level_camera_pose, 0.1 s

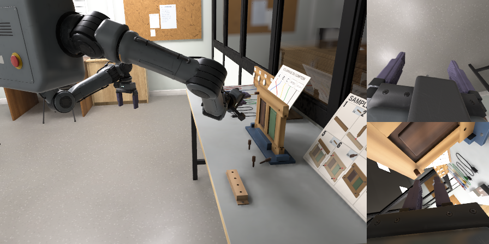R 266 387 1237, 67 16 73, -43 88 21, 28. L -311 466 1445, 0 100 0, 87 0 -50, 94. Base. Camera 578, -1 37 93, 100 4 0
R566597559567516573457588521028 L422616611500600500587500450094 B500500500

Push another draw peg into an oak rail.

R566601551554539575433574510028
